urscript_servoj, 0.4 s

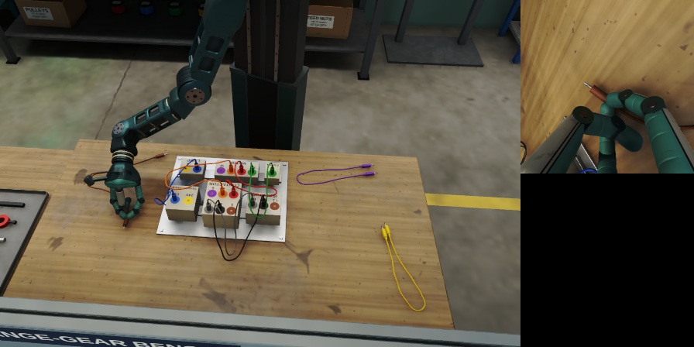R joints 55 16 47 83 -77 65, 456 -198 854, 55 27 -79, -71 -35 -62, 14, tips 0 29 106, 7 4 149, -7 4 149. Torso joints 825. Base. Camera 901 438 1866, -58 -27 -77, -42 91 0
servoj([0.9611, 0.2871, 0.8161, 1.4463, -1.3450, 1.1322])
rq_move(231)
set_thumb([0.000, 0.029, 0.106])
set_index([0.007, 0.004, 0.149])
set_middle([-0.007, 0.004, 0.149])
set_torso([0.825])
set_base([0.000, 0.000, 0.0000])

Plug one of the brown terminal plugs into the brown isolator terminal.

servoj([0.9624, 0.2299, 1.0002, 1.4175, -1.3639, 1.2600])
rq_move(255)
set_thumb([0.000, 0.029, 0.105])
set_index([0.001, 0.001, 0.146])
set_middle([0.000, 0.001, 0.145])
set_base([0.000, 0.000, 0.0001])
